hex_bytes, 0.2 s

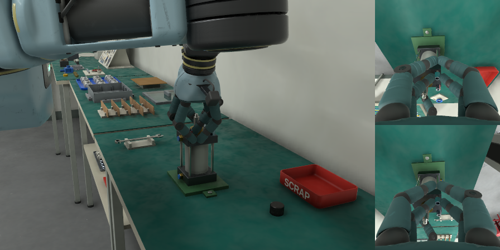R 10 229 692, -7 98 20, -95 -1 -32, 0, tips 19 -9 129, 19 7 128, -19 11 131, -19 -11 130. L 27 230 796, 8 97 -21, 95 -1 31, 0, tips 18 7 129, 19 -6 128, -19 -11 131, -19 10 130. Base. Camera 359, 0 29 96, 100 1 0

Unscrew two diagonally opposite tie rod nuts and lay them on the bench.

7FF7DE7E37B67F668CFFF8008987A780073476780072D7558008CD7527F97E37D67C080867FFFF8007F87ED8008207F180081A7E38007E97EE800800800
